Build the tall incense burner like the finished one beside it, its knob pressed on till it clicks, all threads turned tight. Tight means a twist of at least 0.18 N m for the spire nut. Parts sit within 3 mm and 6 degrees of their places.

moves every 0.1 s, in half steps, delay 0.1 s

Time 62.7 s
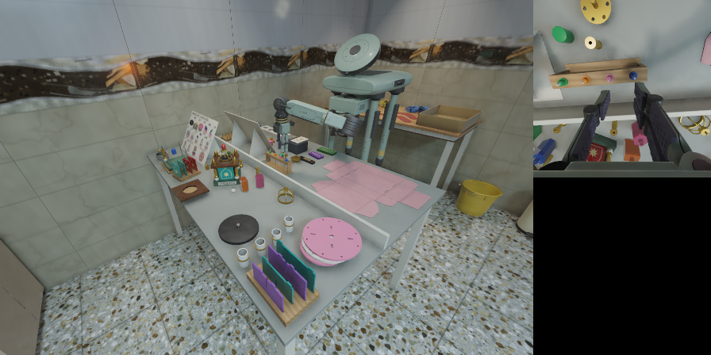C531 R515627548500600500552500415037e596590514

R498496621500516498500e445474523
R498496623500516498500e439472530
R498494623502516500500e434478533
R498494623502518500500e431478538
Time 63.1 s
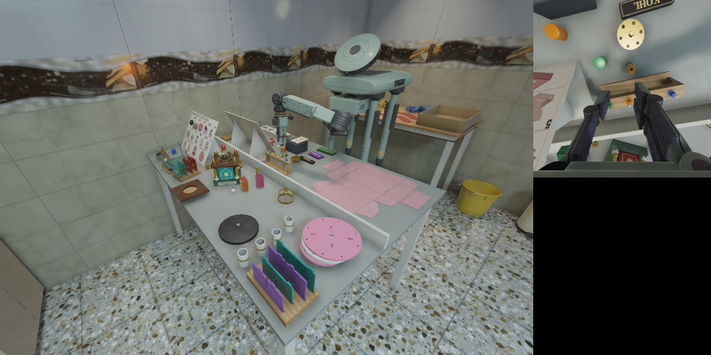C531 R515626574500600499542499409037e584584519

R497496619502518500500e431476544
R499496619502516500500e423486551
R498496621502516500500e408508555
R496494621502516500500e410506564
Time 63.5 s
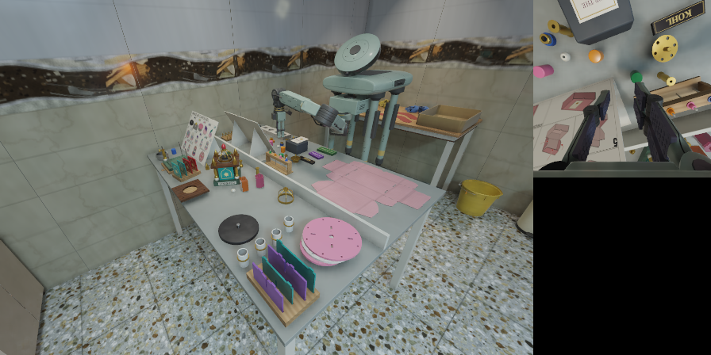C531 R515625600500600499530500405037e568580529

R497494619502516500500
R498500613500516500500e423504576
R498512605500514500500e422524571
R498538580502510500500
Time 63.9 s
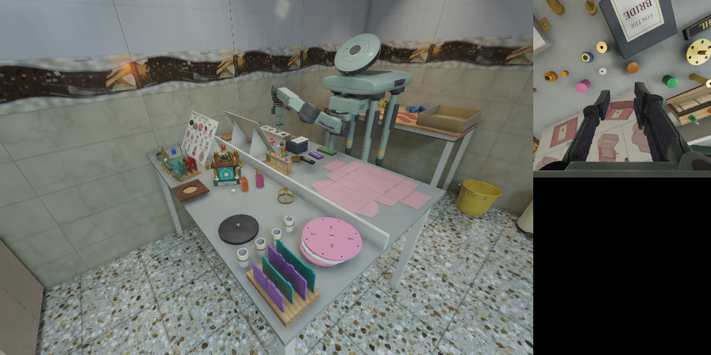C531 R515624626500600499518499402037e549580545

R498570549502508500500
R499592520
R500604506
R500592500
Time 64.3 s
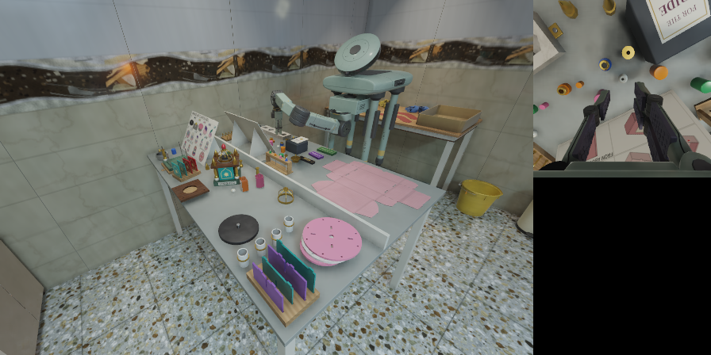C531 R514638638500600499512499401037e540587552

R500566498
R500538498
hold
hold
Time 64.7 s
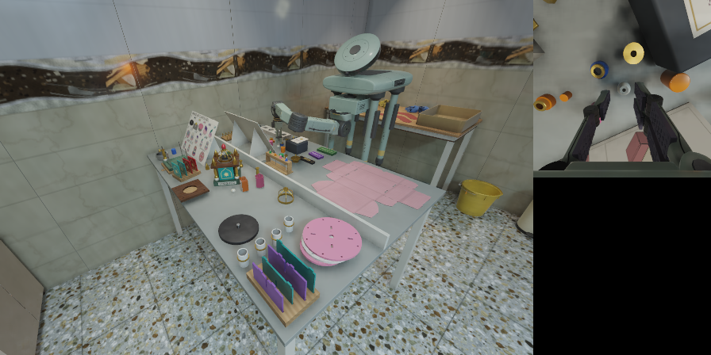C531 R514653638500600500512500401037e538594551

hold
hold
R499526496
R500548494
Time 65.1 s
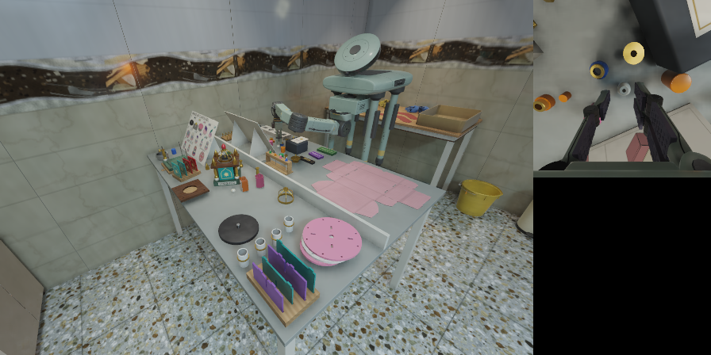C531 R515653638500600500512500401037e538594551

R499542496
R500524500500500500477
R500512500
R500506500
